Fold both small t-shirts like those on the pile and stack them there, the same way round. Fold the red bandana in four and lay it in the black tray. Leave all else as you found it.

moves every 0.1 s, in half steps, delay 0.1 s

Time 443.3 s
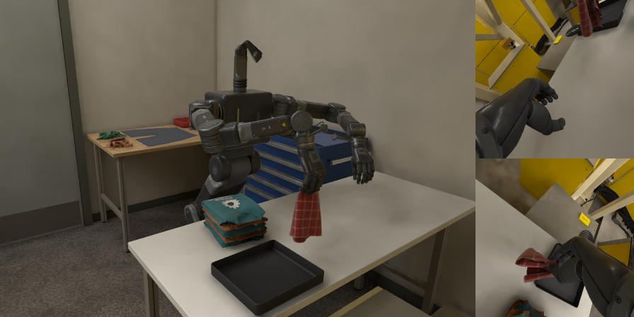C517 R558602524480594527555534424000t516545622i521559626m504557625r487552622l472554609e478565548 L629624608500600492499508600045t515483624i521424625m504423625r488423621l472420609e628570714

hold
hold
hold
hold
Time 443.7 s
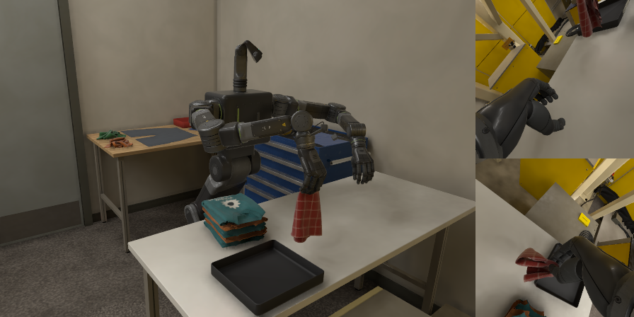C517 R558602524480594527555534424000t516545622i521559626m504557625r487552622l472554609e478565548 L629624608500600492499508600045t515483624i521424625m504423625r488423621l472420609e628570714

hold
hold
hold
hold
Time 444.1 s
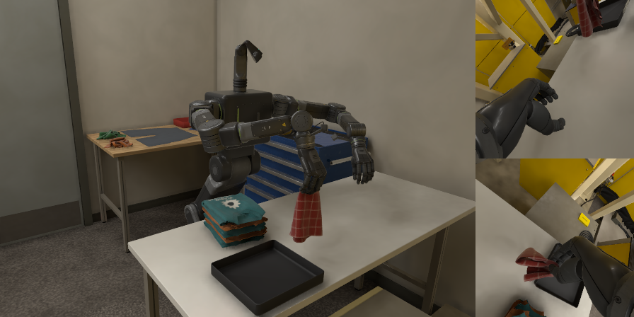C517 R558602524480594527555534424000t516545622i521559626m504557625r487552622l472554609e478565548 L629624608500600492499508600045t515483624i521424625m504423625r488423621l472420609e628570714

hold
hold
hold
hold
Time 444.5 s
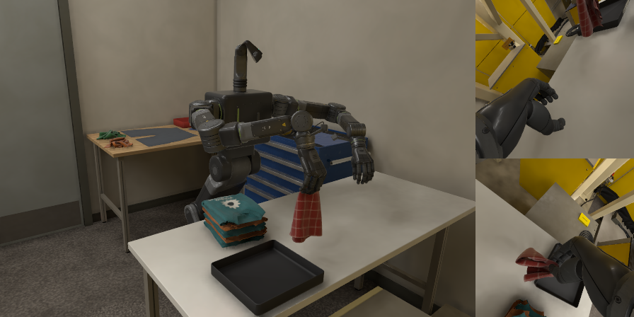C517 R558602524480594527555534424000t516545622i521559626m504557625r487552622l472554609e478565548 L629624608500600492499508600045t515483624i521424625m504423625r488423621l472420609e628570714

hold
hold
hold
hold
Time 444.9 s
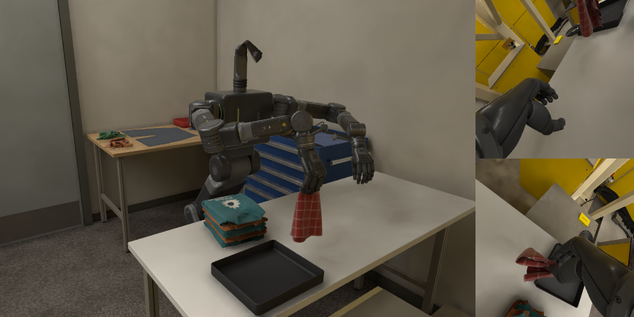C517 R558602524480594527555534424000t516545622i521559626m504557625r487552622l472554609e478565548 L629624608500600492499508600045t515483624i521424625m504423625r488423621l472420609e628570714

hold
hold
hold
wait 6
R505498504500504500500
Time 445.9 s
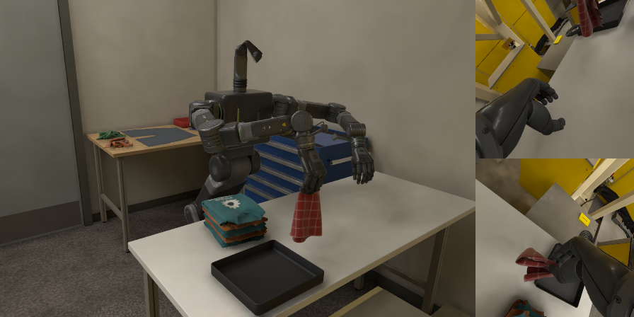C517 R558602524480594527555534424000t516545622i521559626m504557625r487552622l472554609e478565548 L629624608500600492499508600045t515483624i521424625m504423625r488423621l472420609e628570714

R512498509500506500500
R519498512499508498500
R521498513497510499500
R521498513497510499500e519490505
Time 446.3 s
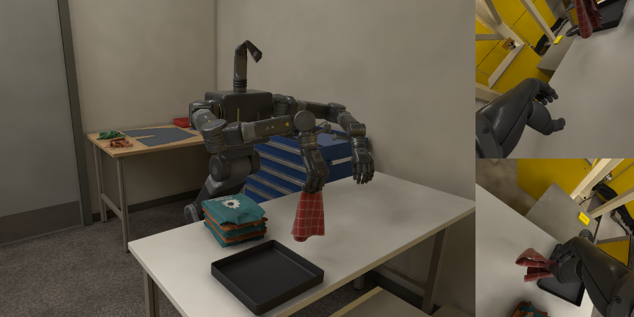C517 R561602526482594528551533421000t516545622i521559626m504557625r487552622l472554609e482565549 L629624608500600492499508600045t515483624i521424625m504423625r488423621l472420609e628570714

R522498515497510499500
R524498514499512498500
R525500516499512498500
R525500516497512499500
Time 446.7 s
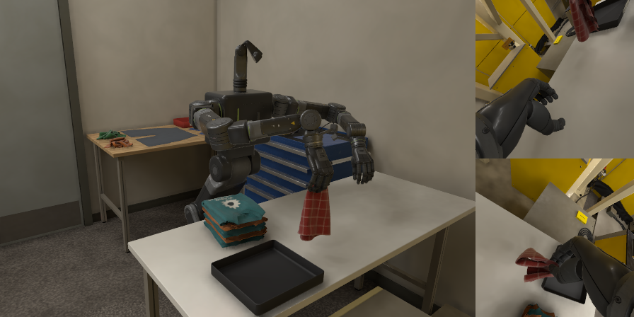C517 R567602528484595528545532417000t516545622i521559626m504557625r487552622l472554609e486563550 L629624608500600492499508600045t515483624i521424625m504423625r488423621l472420609e628570714

R525502516496514498500
R528502516496514498500
R529502518497514499500
R530502520497514499500
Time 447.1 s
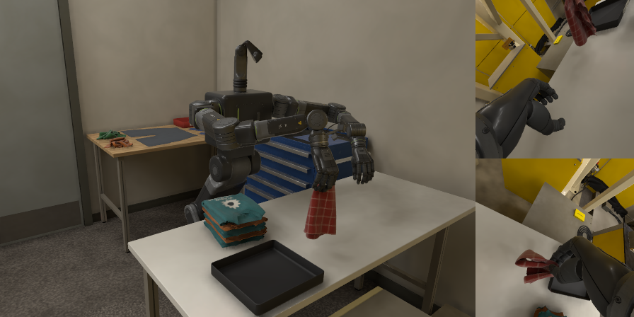C517 R573603532488595527537530412000t516545622i521559626m504557625r487552622l472554609e492563552 L629624608500600492499508600045t515483624i521424625m504423625r488423621l472420609e628570714

R529502518497514499500
R531504517496514498500
R531504517496516498500
R532506519498516497500
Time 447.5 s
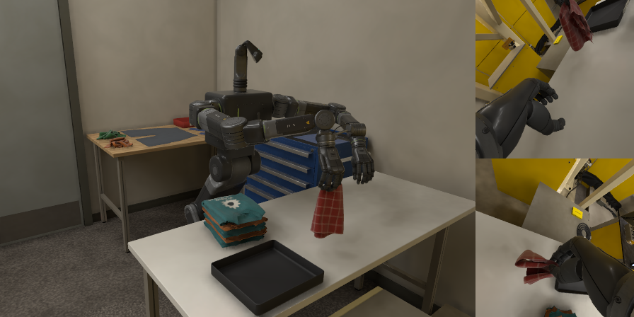C517 R580604535491596526529528408000t516545622i521559626m504557625r487552622l472554609e498563556 L629624608500600492499508600045t515483624i521424625m504423625r488423621l472420609e628570714

R532506519497516499500
R533506521497516499500
R534504520496514498500
R537508520496514498500
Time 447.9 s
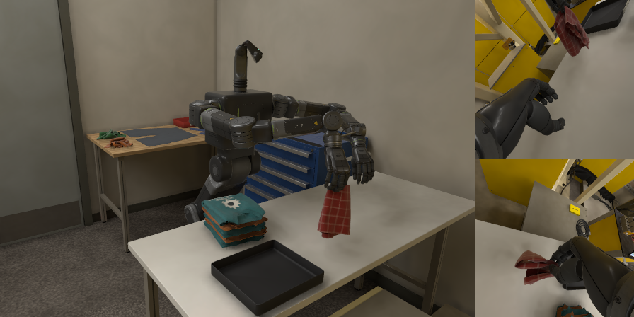C517 R587606539495597525518526405000t516545622i521559626m504557625r487552622l472554609e506563560 L629624608500600492499508600045t515483624i521424625m504423625r488423621l472420609e628570714

R541512523495512499500
R542516524496512500500e549488541
R539518524496512500500e547484542
R532518519495512499500e537490536
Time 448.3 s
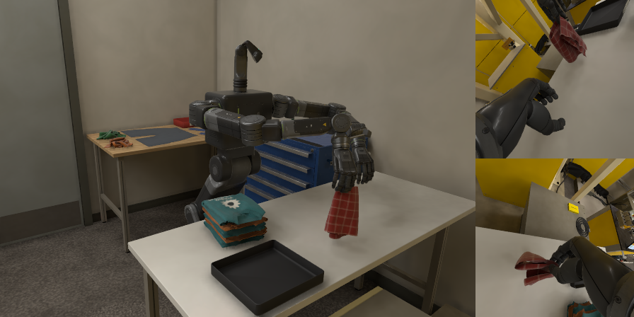C517 R596609543497597523510523403000t516545622i521559626m504557625r487552622l472554609e515562568 L629624608500600492499508600045t515483624i521424625m504423625r488423621l472420609e628570714

R521520513495512499500
R505524501497512499500
R493528495500512500500
R479532487502512499500
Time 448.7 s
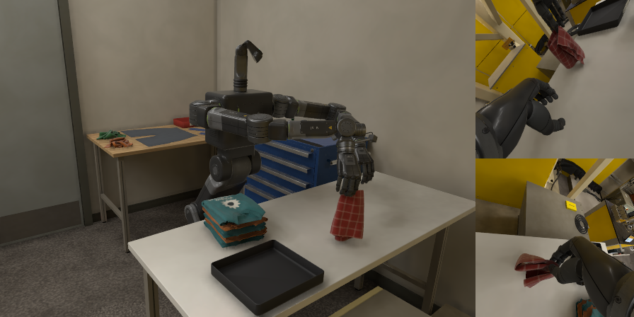C517 R599615544499598521502521402000t516545622i521559626m504557625r487552622l472554609e519563572 L629624608500600492499508600045t515483624i521424625m504423625r488423621l472420609e628570714

R469532483502512499500
R465534479502514499500
R466532478502516499500
R468530481503518498500
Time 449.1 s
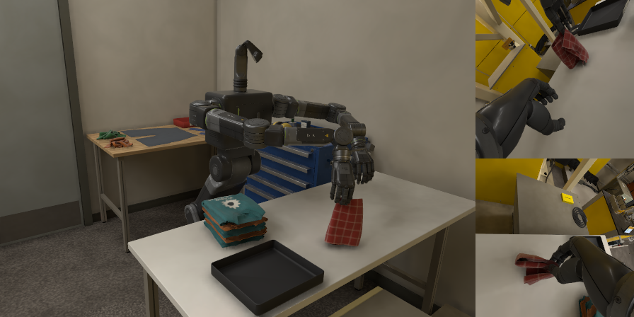C517 R593622540502597522493522403000t516545622i521559626m504557625r487552622l472554609e515568568 L629624608500600492499508600045t515483624i521424625m504423625r488423621l472420609e628570714

R472526484504520500500
R471526482504522500500
R472526484504522500500
R472524484503522498500
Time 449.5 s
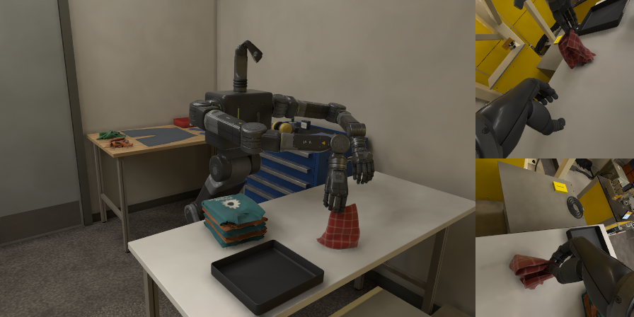C517 R588627537505597525479525405000t516545622i521559626m504557625r487552622l472554609e512571566 L629624608500600492499508600045t515483624i521424625m504423625r488423621l472420609e628570714

R472522484503522498500
R472522484503522498500
R472520484504522500500
R474518483504522500500
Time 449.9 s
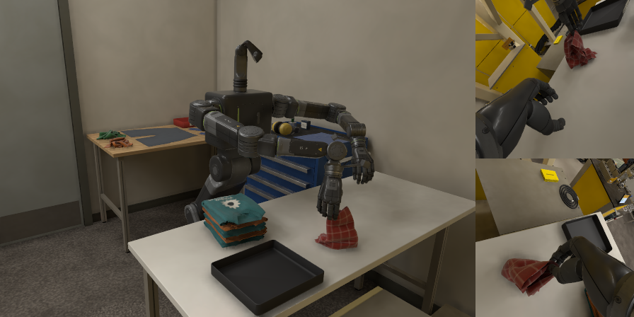C517 R584632533510596526466528410000t516545622i521559626m504557625r487552622l472554609e510574565 L629624608500600492499508600045t515483624i521424625m504423625r488423621l472420609e628570714

R475518484503522498500
R475518484502520499500
R473516485502520499500
R476516486502520499500
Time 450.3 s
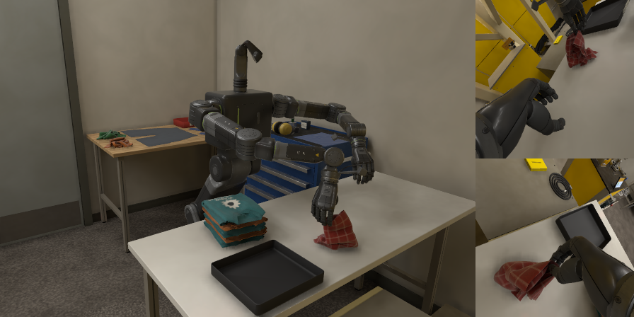C517 R579636530515595526453530417000t516545622i521559626m504557625r487552622l472554609e508576564 L629624608500600492499508600045t515483624i521424625m504423625r488423621l472420609e628570714

R477516488502520499500
R477514488502518499500e491502496
R476512486501518497500
R479510487501516497500
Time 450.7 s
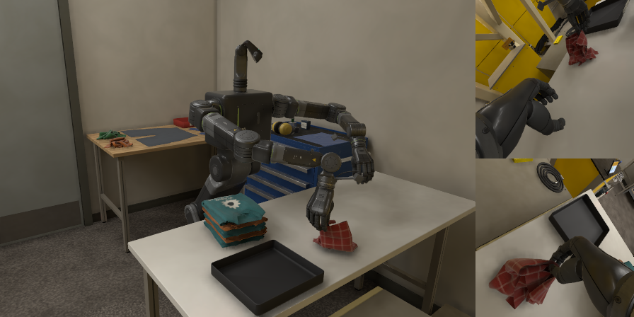C517 R575639527519595525443531424000t516545622i521559626m504557625r487552622l472554609e506577563 L629624608500600492499508600045t515483624i521424625m504423625r488423621l472420609e628570714

R480512489503516498500
R480510489502516499500
R481510490502516499500
R482508492502514499500
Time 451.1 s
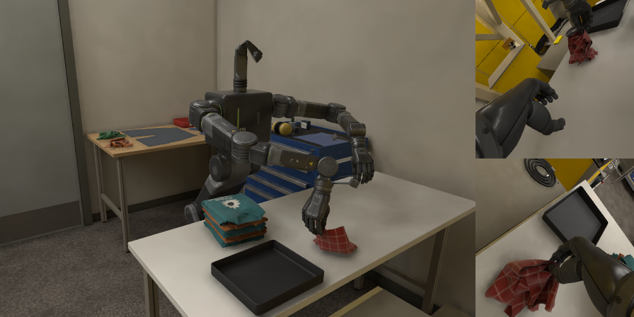C517 R572642525523595524435533431000t516545622i521559626m504557625r487552622l472554609e505579562 L629624608500600492499508600045t515483624i521424625m504423625r488423621l472420609e628570714

R481508490502512499500
R482506489502512499500
R484506493502512499500
hold
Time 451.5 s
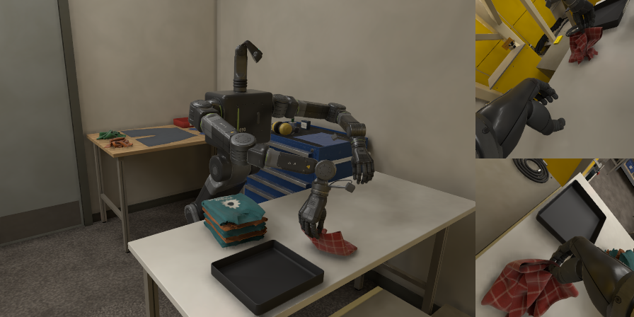C517 R569644523525594523430534438000t516545622i521559626m504557625r487552622l472554609e503580562 L629624608500600492499508600045t515483624i521424625m504423625r488423621l472420609e628570714

hold
hold
R497498499
hold
hold
